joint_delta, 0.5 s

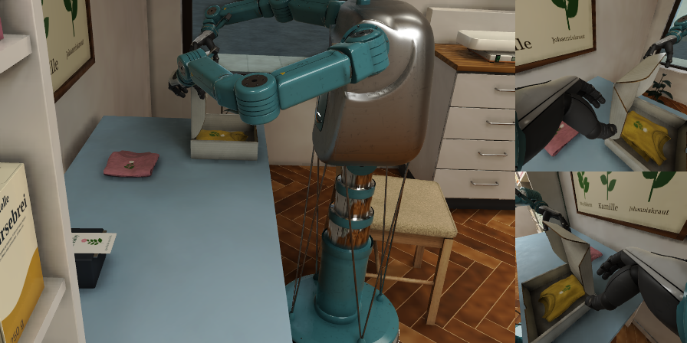R joints 100 44 -125 40 -7 79 132, 545 -326 231, -41 52 -75, 78 62 1, 49, tips 15 15 125, 21 78 125, 4 79 125. L joints 75 39 -75 95 88 -41 39, 523 29 231, -26 -61 -75, -92 40 -1, 49, tips 15 -15 124, 21 -79 126, 4 -79 125. Torso joints 355. Base. Camera 200 1492 710, 7 -90 -44, -99 -10 5

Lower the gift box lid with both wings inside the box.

R500501500501500499500499t500500500i500500500m500500500 L501490494528475500532501t500500501i500500500m500500500 B516501517
